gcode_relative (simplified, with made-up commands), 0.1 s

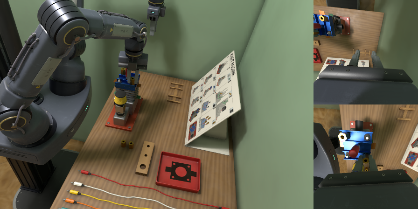R 359 138 1020, 0 0 -100, 99 15 0, 17. L 389 378 1135, 0 0 -100, 0 100 0, 36. Base. Camera 543 -636 1623, -7 73 -68, 98 18 10

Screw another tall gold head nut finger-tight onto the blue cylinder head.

T1 G91 G1 X0.0 Y0.0 Z0.0 A0.0 B0.0 C0.0 S32.3
